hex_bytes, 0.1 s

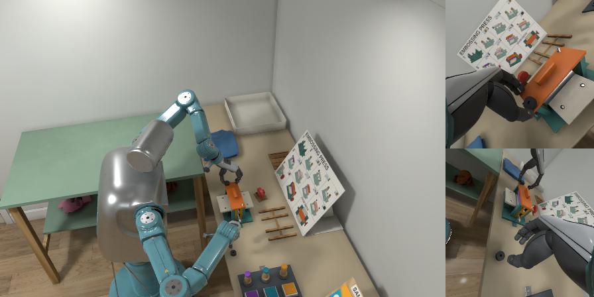R 2 1325 961, 0 100 1, 32 -1 95, 37, tips 15 21 124, 24 73 125, 6 73 125. L -2 1305 1290, 0 100 0, -100 0 -3, 46, tips 16 -14 125, 24 -75 126, 6 -75 126. Base. Camera 1423, -2 65 76, 100 3 0

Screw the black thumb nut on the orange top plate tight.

8008008008008008009D580080080080080080080080080080878A80C800800800A9A800800800800800800800800800800800800
